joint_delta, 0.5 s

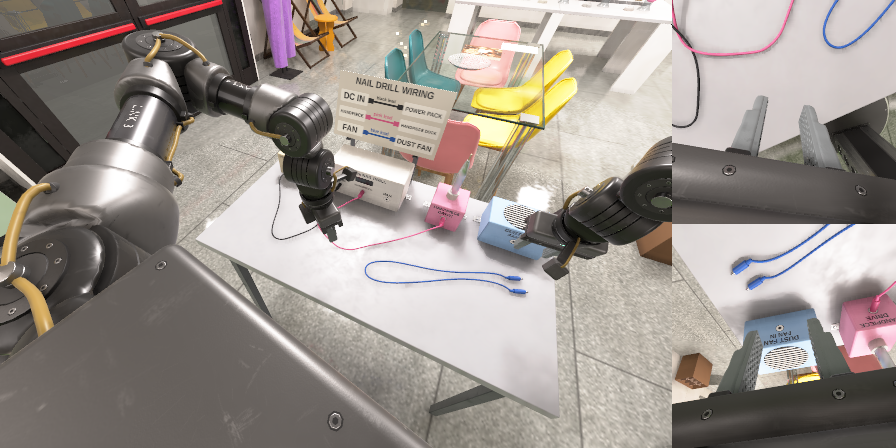R joints 99 18 -104 94 -69 -12 -25, 619 -112 1014, 37 7 -93, -18 98 0, 45. L joints 100 51 -108 132 -72 -9 -41, 427 290 974, 15 -8 -99, -50 -87 0, 32. Torso joints 784. Camera 113 45 1476, 52 37 -77, 58 -81 0

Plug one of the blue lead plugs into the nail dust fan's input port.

R489390396361466471837491 L501500500499500502500500 T499
